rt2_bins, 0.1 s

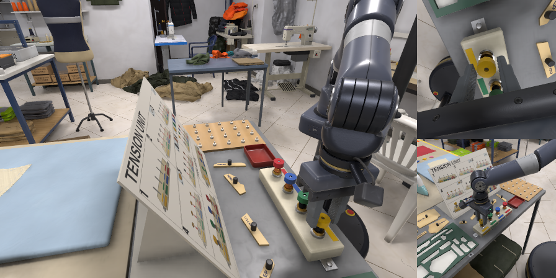R 663 143 75, -1 0 -100, 79 -61 -1, 33. Base. Camera 1023 185 419, -64 -58 -50, -66 75 -2

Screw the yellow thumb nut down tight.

0 128 128 128 128 128 170 178 128 128 128
